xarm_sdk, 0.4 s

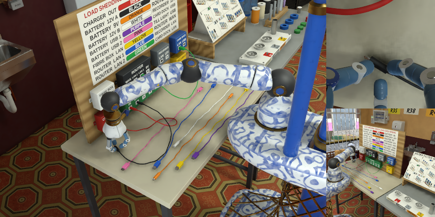R 555 422 31, 16 -6 -99, -92 36 -17, 20, tips 0 -18 147, 16 9 146, -15 9 146. Base. Camera -273 1089 975, 52 -61 -60, -80 -60 -8
arm.set_servo_cartesian([555.1, 421.6, 30.6, -170.3, 0.1, -111.4])
arm.set_gripper_position(117)
arm.move_thumb(0.0, -18.2, 146.8)
arm.move_index(15.5, 8.8, 146.3)
arm.move_middle(-15.0, 8.7, 146.2)
base.move(0.0, 0.0, 0.0)

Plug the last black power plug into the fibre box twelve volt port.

arm.set_servo_cartesian([555.6, 422.9, 24.0, -170.3, 0.1, -111.4])
arm.set_gripper_position(120)
arm.move_thumb(0.0, -18.3, 146.8)
arm.move_index(15.9, 8.9, 146.4)
arm.move_middle(-15.3, 8.9, 146.3)
base.move(0.1, 0.0, 0.0)
